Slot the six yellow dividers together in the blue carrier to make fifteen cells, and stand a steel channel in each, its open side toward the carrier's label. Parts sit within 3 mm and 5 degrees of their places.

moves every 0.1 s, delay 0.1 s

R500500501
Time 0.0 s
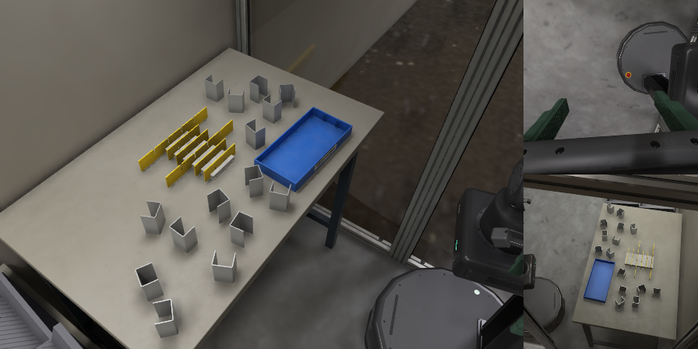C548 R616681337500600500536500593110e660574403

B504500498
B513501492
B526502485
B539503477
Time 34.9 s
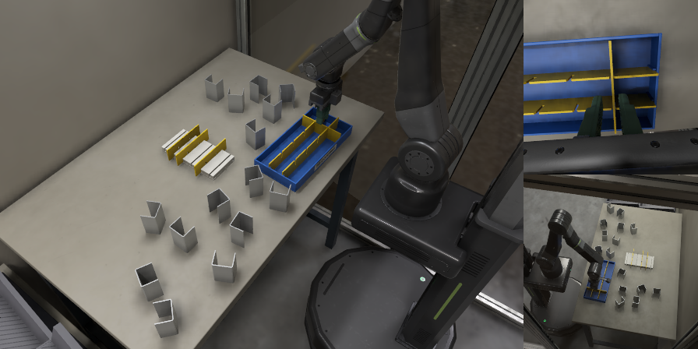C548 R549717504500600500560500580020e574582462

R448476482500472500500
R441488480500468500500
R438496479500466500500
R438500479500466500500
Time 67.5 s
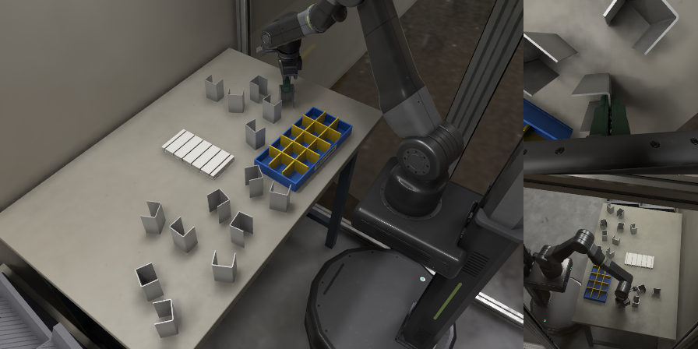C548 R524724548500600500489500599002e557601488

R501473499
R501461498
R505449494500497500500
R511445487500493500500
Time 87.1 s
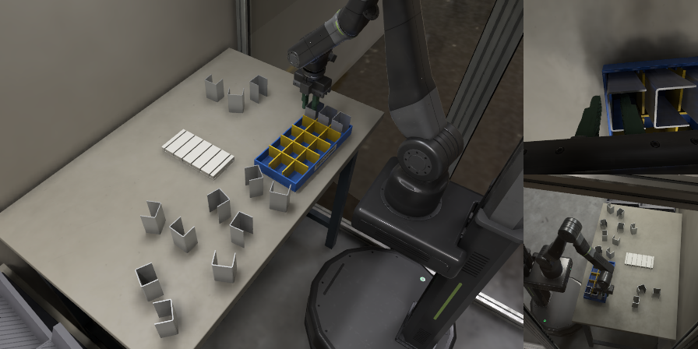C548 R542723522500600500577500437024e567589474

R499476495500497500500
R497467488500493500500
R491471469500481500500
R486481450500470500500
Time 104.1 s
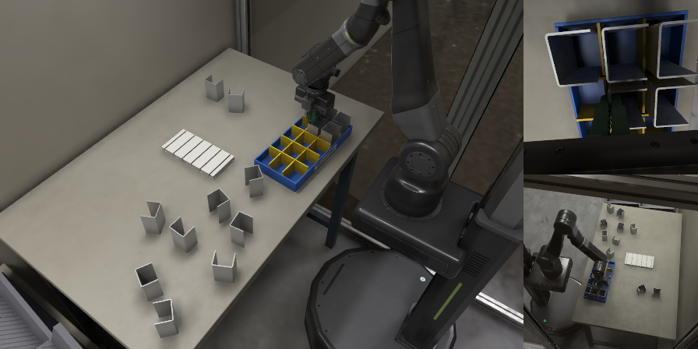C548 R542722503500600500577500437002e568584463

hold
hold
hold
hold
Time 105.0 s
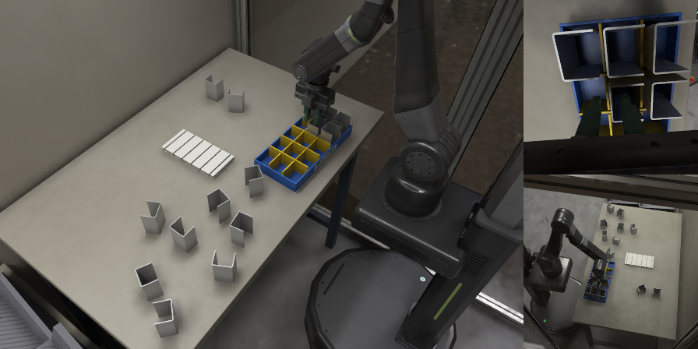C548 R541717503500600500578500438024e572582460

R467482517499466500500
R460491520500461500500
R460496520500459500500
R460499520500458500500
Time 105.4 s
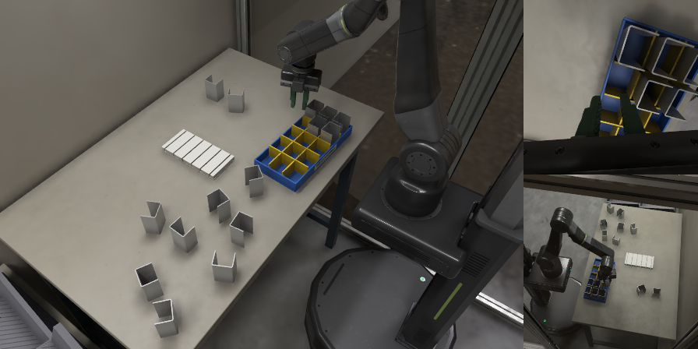C548 R529709510500600500597500477024e570583460

R460501521500458500500
R460501520500459501500
R460501520500459501500
R461501520500458501500
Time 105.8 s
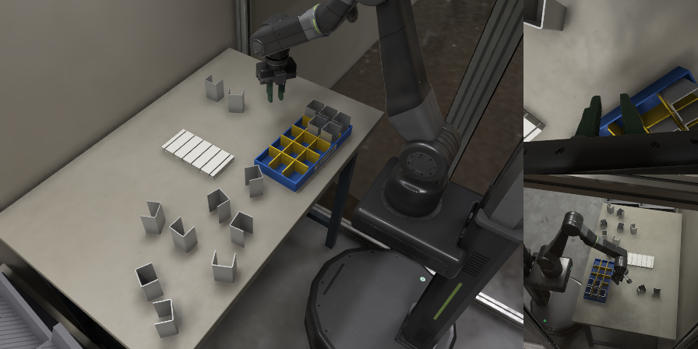C548 R512709519500600500593500537024e559590467

R461501520500458500500
R461501520501459500500
R462502519501460501500
R468504517500465501500
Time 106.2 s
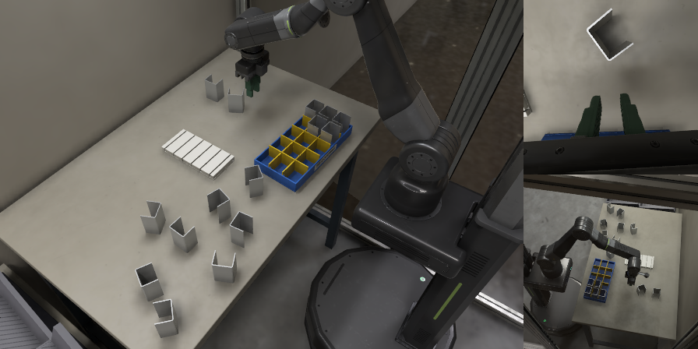C548 R495710528501600500554500584024e548599473

R474506514500472501500
R483507509500482500500
R491506504500490500500
R497503501501495501500
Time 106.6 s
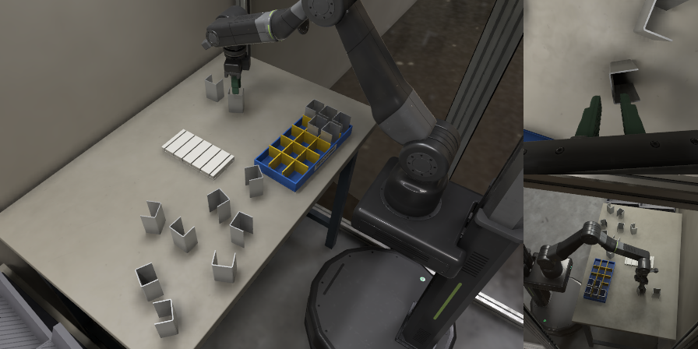C548 R483712534500600499515501599024e540607478

R500501500
hold
hold
R500507500
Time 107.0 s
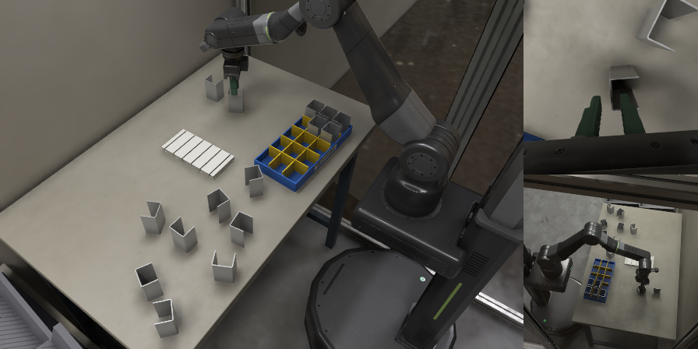C548 R482713534500600500510500599024e539608478

R500514500
R501522500
R501523499
R501517499
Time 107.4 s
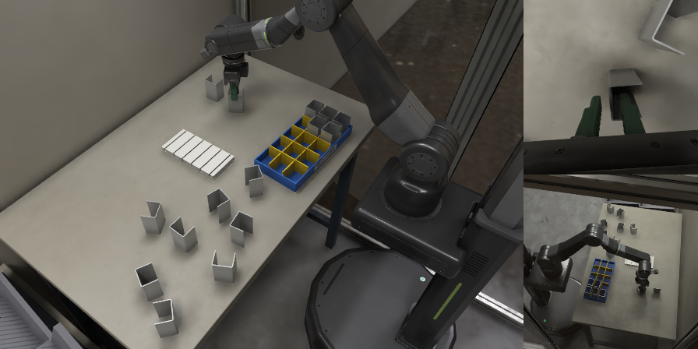C548 R482720534500600500510500599024e537610479

R500507500500500500476
hold
hold
R501499499
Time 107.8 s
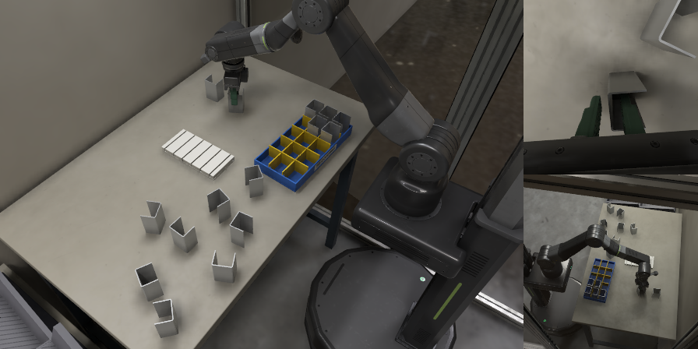C548 R482724535500600500510500599024e536612480

hold
hold
R501498500
R501493500
R501484499
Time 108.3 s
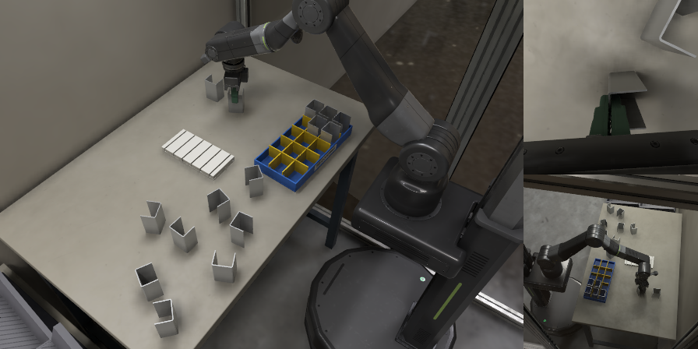C548 R482724534500600500510500599002e536612480

R501470499
R502457499500502500500
R509448496500510500500
R518446492500521500500
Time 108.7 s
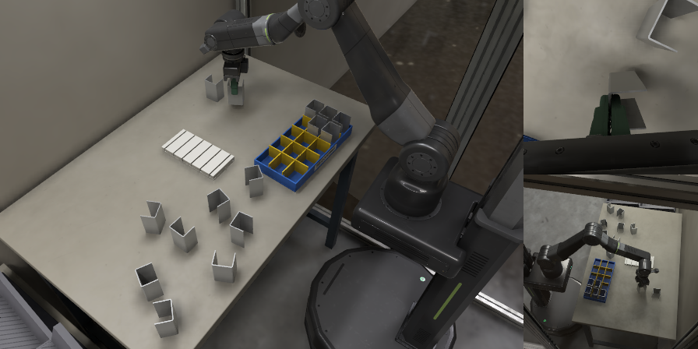C548 R482712534500600500512500599002e540607478

R528459487500532500500
R534477484500540500500
R537491483500544500500
R538496483500545500500
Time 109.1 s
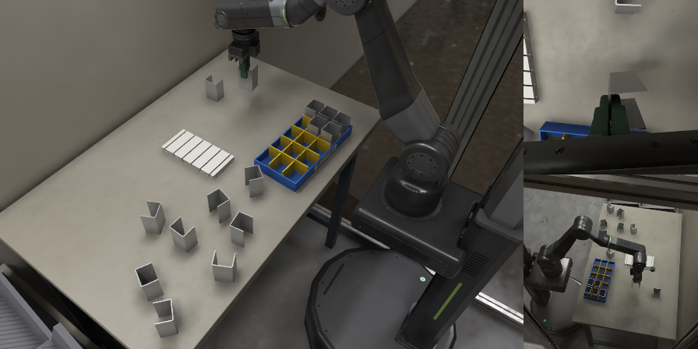C548 R492696529500600500553500585002e552595471

R538499482499545500500
R538501482499545500500
R537502482500545499500
R537502483500545499500
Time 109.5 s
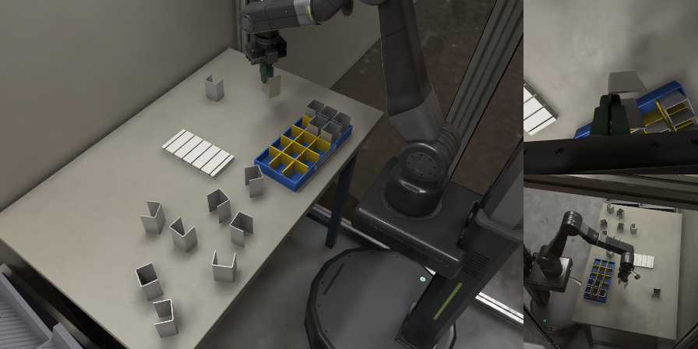C548 R508695522499600500594501534002e563587465

R538502483500545500500
R537503483500544500500
R532505484500539500500
R526506487500532500500
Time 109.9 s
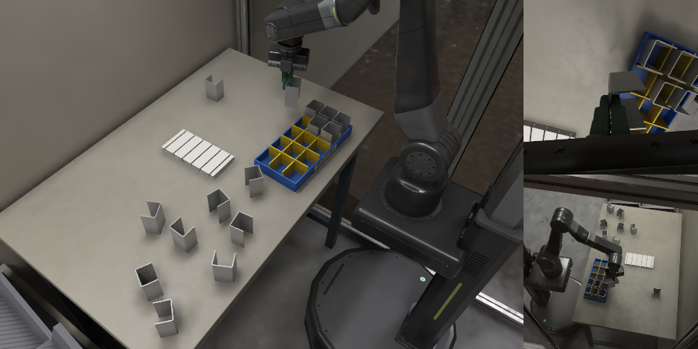C548 R524697515500600500595500469002e573582459

R519507491500522500500
R512506495500513500500
R505504498500506499500
hold
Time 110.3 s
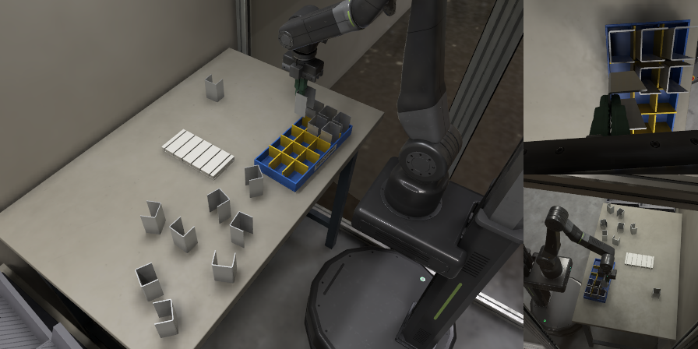C548 R532700511499600500578501438002e577580457

hold
R501499499
R501500499
R501505500
R501512500
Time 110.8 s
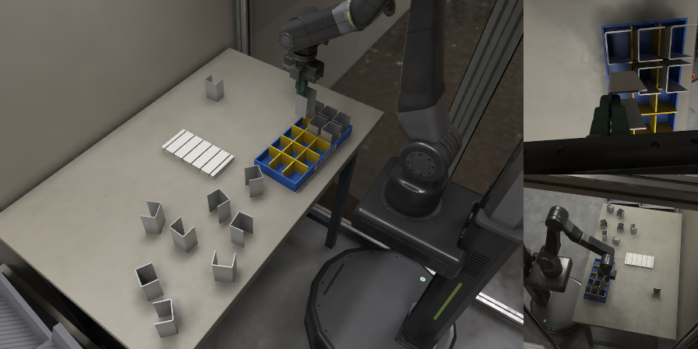C548 R533701511500600500577500437002e576580457

R500523500
R500531499
R501534499
R501531500
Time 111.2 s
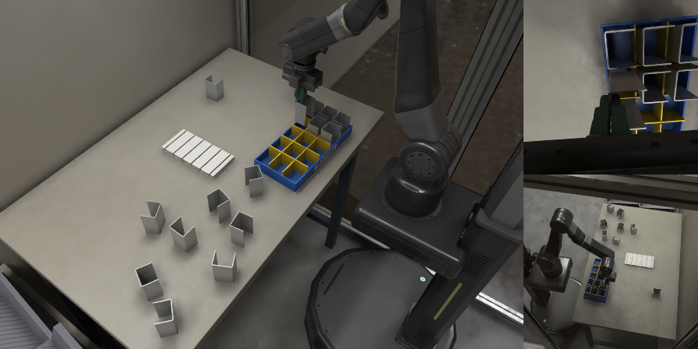C548 R532710511500600500577500437002e571583461

R501525500
R501518499
R501509499
R501504499500500500522
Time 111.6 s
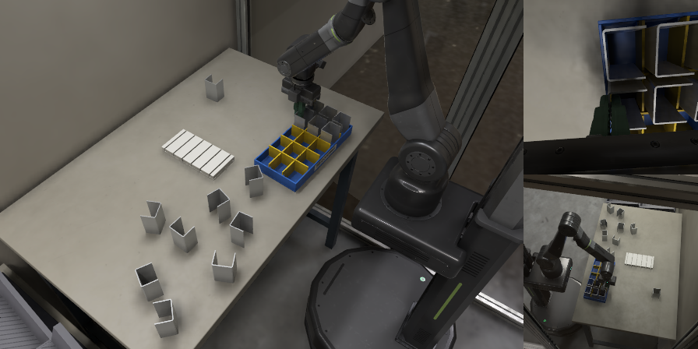C548 R533722511500600500577500437002e564587467

hold
hold
hold
hold
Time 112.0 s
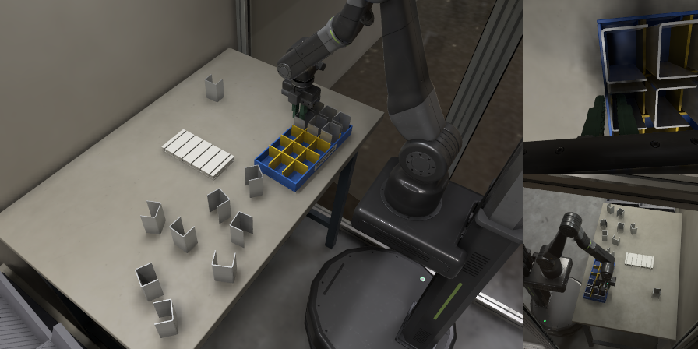C548 R533723511500600500577500437024e563588467

hold
R500498499
R500493499
R500487499
R499476496500499501500
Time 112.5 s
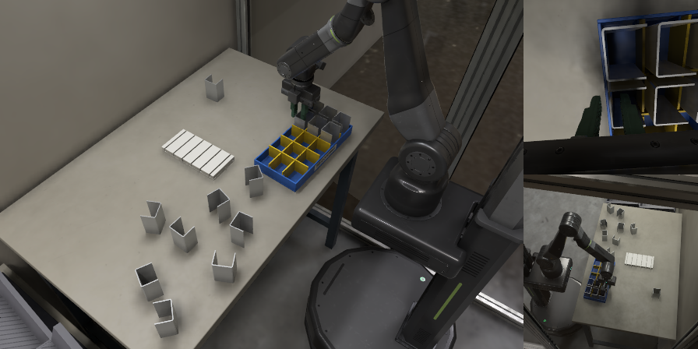C548 R532721511500600500577500437024e563588467

R496468489500495500500
R487471471500487500500
R477482453500479500500
R472492444500475500500
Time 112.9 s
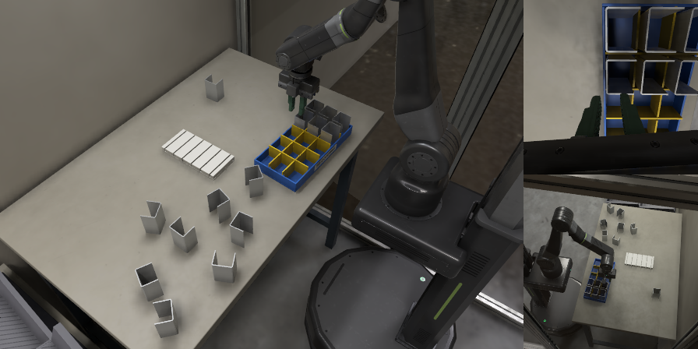C548 R528710502500600500585500447024e570583458

R472498442499474500500
R472501442499474500500
R471501441499474500500
R471502441499473500500
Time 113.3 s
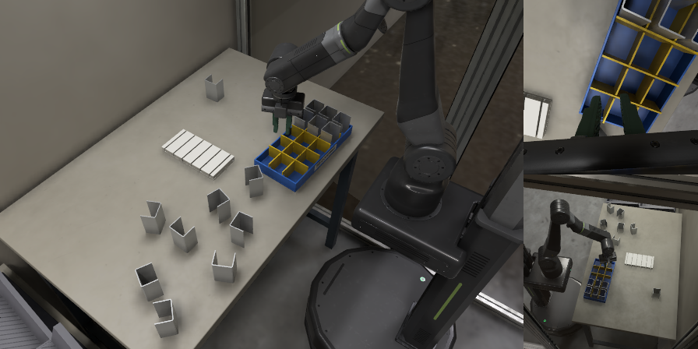C548 R516709478500600501599500483024e569581447

R472503444499474501500
R476505451499478501500
R481507460499482500500
R488508474499488500500
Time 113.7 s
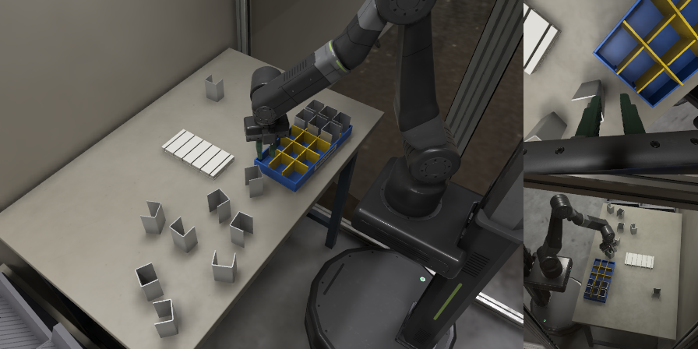C548 R504710456500600500598500518024e564582438

R494508486499494501500
R498505495
R500502499500499500500
hold
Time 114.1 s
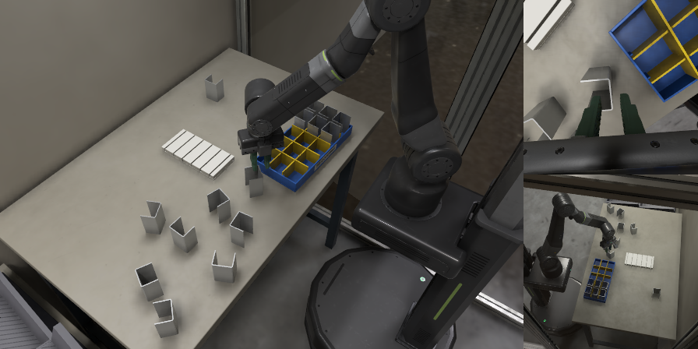C548 R502713450500600500596500526024e560584435

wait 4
R502499501
hold
hold
hold
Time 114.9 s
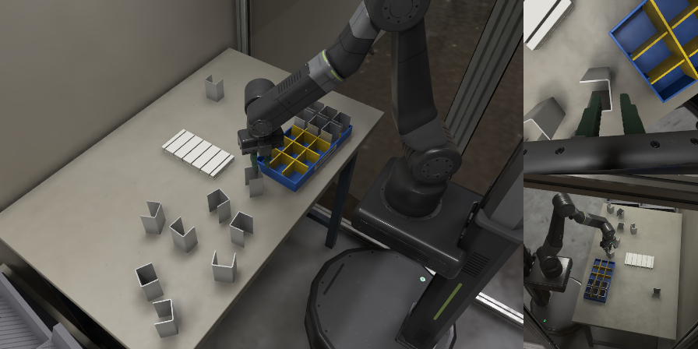C548 R502713450500600500596500527024e560584435

R501507500
R501515500
R500522501
R500524501
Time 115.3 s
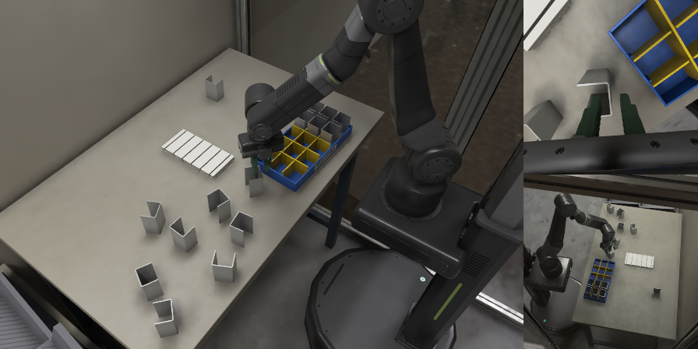C548 R502717450500600500596500527024e557585435

R501517500
R501507500500500501476
R502501500
hold
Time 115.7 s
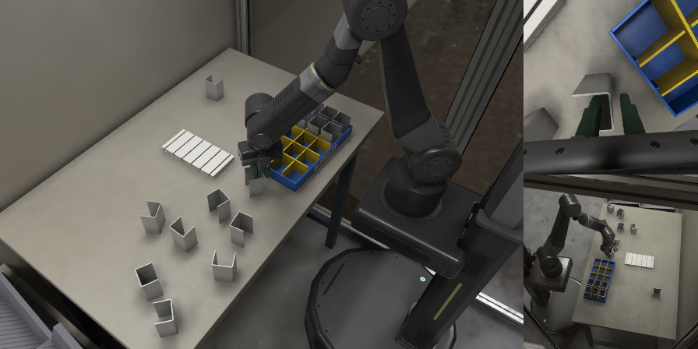C548 R502724451500600500596500527024e552588435

hold
R500498500
R500493500
R501484500
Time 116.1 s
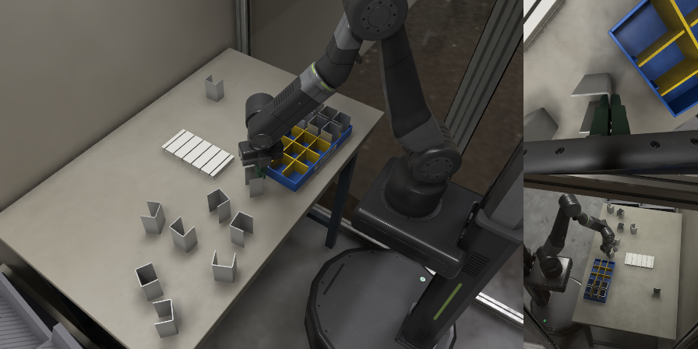C548 R502723450500600500596500527002e552588435

R502470500
R503457501500498500500
R508448506500489500500
R515447512500478500500
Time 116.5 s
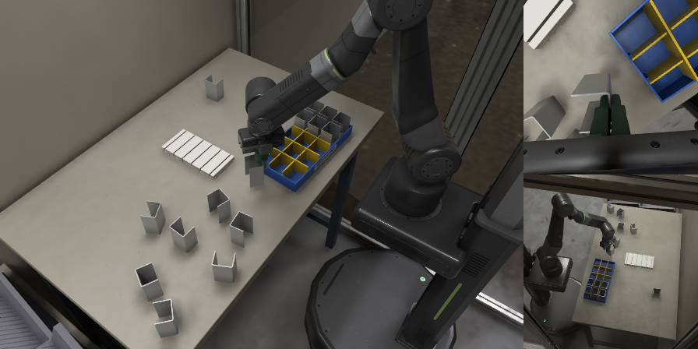C548 R502709451499600500596500530002e561583435

R523461519500467500500
R527478523500459499500
R529491524500455499500
R530496524500455500500
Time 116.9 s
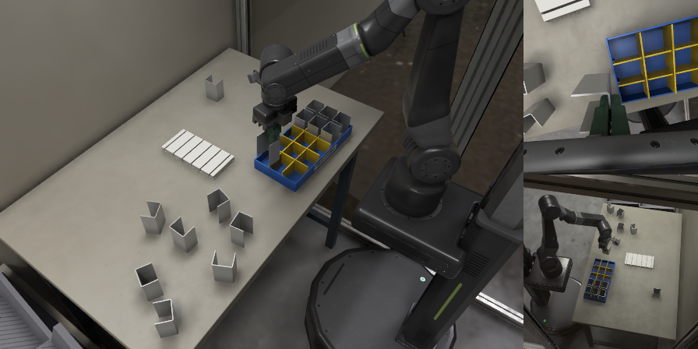C548 R512695459500600500568501573002e579578437

R530500525500455500500
R530502525501454500500
R529502524501454500500
R530502524501455500500
